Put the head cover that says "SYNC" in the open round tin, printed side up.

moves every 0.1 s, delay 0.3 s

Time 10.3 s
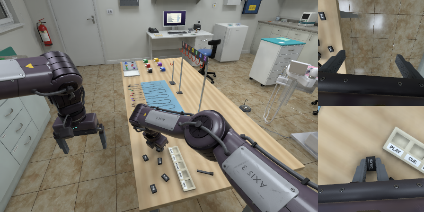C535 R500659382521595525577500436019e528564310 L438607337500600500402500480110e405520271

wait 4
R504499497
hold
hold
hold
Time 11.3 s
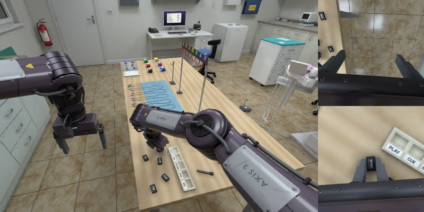C535 R500659382521595525577500436019e529563311 L438607337500600500402500480110e405520271

R510468503500490500500
R517466507500486500500
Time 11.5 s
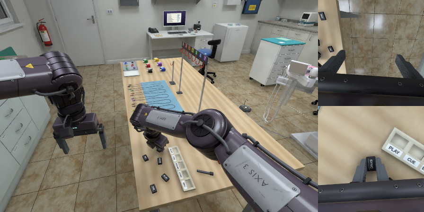C535 R500658382521595525577500436019e530562311 L438607337500600500402500480110e405520271

R529470515500483500500
R537478520500482500500
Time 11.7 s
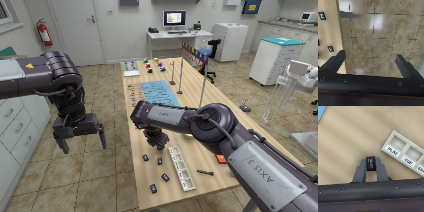C535 R501652383519595526580500441019e535556313 L438607337500600500402500480110e406520271

R542488523500481501500e536496503
R543496523500481501500e534505502
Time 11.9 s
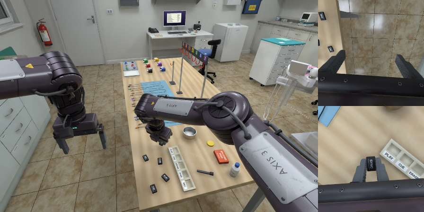C535 R505645385516595528587500450019e543549314 L438607337500600500402500480110e405520271

R542500522500483500500e526511501
R538500521501484500500e518513501
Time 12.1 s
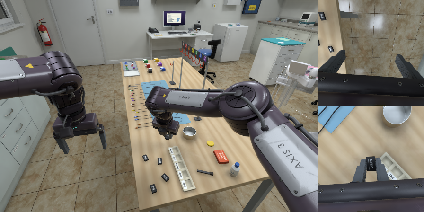C535 R514641390512595530593500463019e551547315 L438607337500600500402500480110e405520271

R532502518501486500500e514514500
R528504515501488500500e506514500
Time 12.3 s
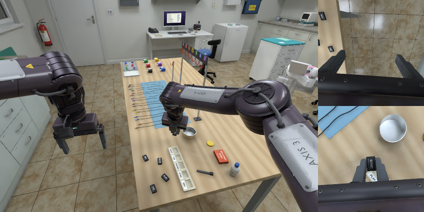C535 R523641396507595531597500477019e558549315 L438607337500600500402500480110e405520271

R521507511500491500500e498516501
R515506508500494500500e494513502
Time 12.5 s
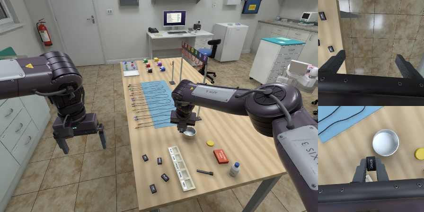C535 R531641401504595532599500488019e562551315 L438607337500600500402500480110e405521271

R507505503
hold
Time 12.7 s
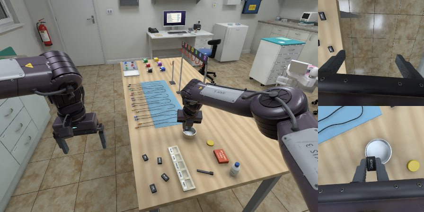C535 R537641404501595533600500497019e563552315 L438606337500600500402500480110e405519271

hold
hold
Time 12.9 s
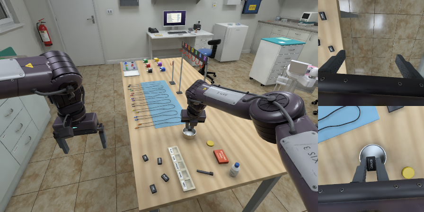C535 R539645406500595532600500500019e563555315 L438607337500600500402500481110e405520271

hold
hold
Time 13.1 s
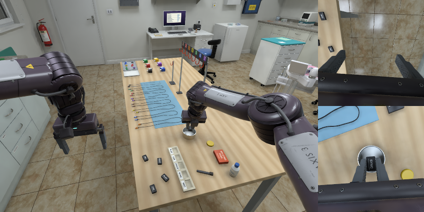C535 R539645406500595533600500500019e563555315 L438607337500600500402500480110e405520271

hold
R499499498
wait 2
